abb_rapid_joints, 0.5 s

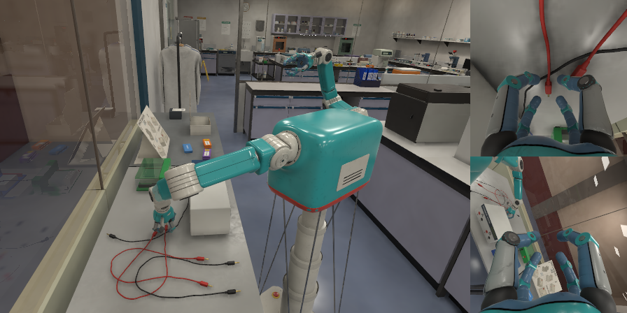R joints 71 52 0 115 114 -71 77, 338 -121 651, 13 97 -21, 95 -6 32, 39, tips 0 -27 123, 26 0 123, 0 26 123, -26 0 123. L joints 12 86 -47 96 91 -39 -69, 362 521 26, 26 -18 -95, -20 95 -23, 40, tips 0 27 123, 27 0 123, 0 -27 123, -27 0 123. Torso joints 565. Base. Camera -576 956 813, 69 -59 -41, -63 -77 5
T_ROB_R: MoveAbsJ [70.7,51.8,-0.2,115.1,113.8,-71.3,76.7], vmax, fine, tool0;
T_ROB_R: g_MoveTo 39.3;
T_ROB_R: Set_thumb [0.0,-26.6,122.9];
T_ROB_R: Set_index [26.1,0.0,123.1];
T_ROB_R: Set_middle [0.0,26.1,123.1];
T_ROB_R: Set_ring [-26.1,0.0,123.1];
T_ROB_L: MoveAbsJ [11.9,86.0,-46.6,96.3,91.1,-38.6,-69.1], vmax, fine, tool0;
T_ROB_L: g_MoveTo 40.2;
T_ROB_L: Set_thumb [0.0,26.6,122.8];
T_ROB_L: Set_index [26.8,0.0,122.8];
T_ROB_L: Set_middle [0.0,-26.9,122.7];
T_ROB_L: Set_ring [-26.7,0.0,122.9];
Set_torso [564.7];
Set_base [0.0,0.0,0.0];

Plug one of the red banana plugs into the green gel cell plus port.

T_ROB_R: MoveAbsJ [70.7,51.7,-0.3,115.0,113.7,-71.3,76.7], vmax, fine, tool0;
T_ROB_R: g_MoveTo 40.0;
T_ROB_R: Set_thumb [0.0,-26.8,122.9];
T_ROB_R: Set_index [26.8,0.0,123.3];
T_ROB_R: Set_middle [0.0,26.8,123.3];
T_ROB_R: Set_ring [-26.9,0.0,123.3];
T_ROB_L: MoveAbsJ [12.0,84.2,-47.1,94.7,89.8,-38.2,-69.1], vmax, fine, tool0;
T_ROB_L: g_MoveTo 39.4;
T_ROB_L: Set_thumb [0.0,25.6,122.8];
T_ROB_L: Set_index [25.0,0.0,122.2];
T_ROB_L: Set_middle [0.0,-25.5,122.3];
T_ROB_L: Set_ring [-24.6,0.0,122.3];
Set_base [-0.1,0.0,0.0];
